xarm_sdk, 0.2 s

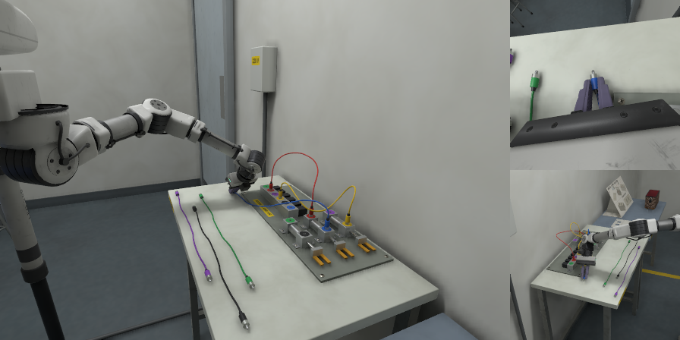R 771 335 870, -14 67 -73, 98 19 -1, 12. Base. Camera 430 -699 1335, 37 87 -33, 92 -39 1
arm.set_servo_cartesian([771.0, 334.5, 870.1, -179.4, -43.4, 100.8])
arm.set_gripper_position(91)
base.move(0.0, 0.0, 0.0)

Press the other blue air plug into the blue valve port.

arm.set_servo_cartesian([773.3, 328.5, 907.4, -184.3, -41.6, 105.8])
arm.set_gripper_position(0)
base.move(0.0, 0.2, 0.0)
